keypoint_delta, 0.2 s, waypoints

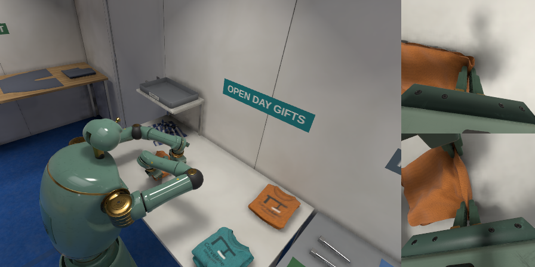R -186 964 966, 22 90 38, 63 17 -76, 7. L -90 966 1047, -5 98 17, 64 16 -75, 7. Base. Camera 997, 3 56 83, 100 -5 0

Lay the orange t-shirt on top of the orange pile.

R494450507501500499495499506 L492450508504500499499498506 B500500500
